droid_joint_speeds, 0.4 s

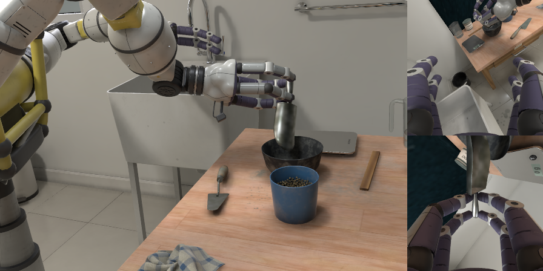R joints 132 -4 -136 105 -141 69 -170, 889 16 221, 98 -1 -20, -10 82 -56, 8, tips 30 -16 232, 29 17 234, -29 20 234, -29 -20 234. L joints 48 94 -33 133 -80 38 -113, 631 395 247, 66 -56 -49, -74 -55 -37, 202, tips 29 117 235, 29 -117 235, -29 -117 235, -29 117 234. Torso joints 442. Camera 654 -1218 583, -1 93 -36, 99 -3 -10

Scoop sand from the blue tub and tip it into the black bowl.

[-0.03, 0.10, 0.24, -0.11, 0.34, 0.02, 0.21, 1.00, 0.000, 0.000, 0.000, 0.000, 0.000, 0.000, 0.000, 0.000, 0.000, 0.000, 0.000, 0.000, 0.00, 0.00, 0.00, 0.00, 0.00, 0.00, 0.00, 0.00, 0.000, 0.000, 0.000, 0.000, 0.000, 0.000, 0.000, 0.000, 0.000, 0.000, 0.000, 0.000, 0.000]
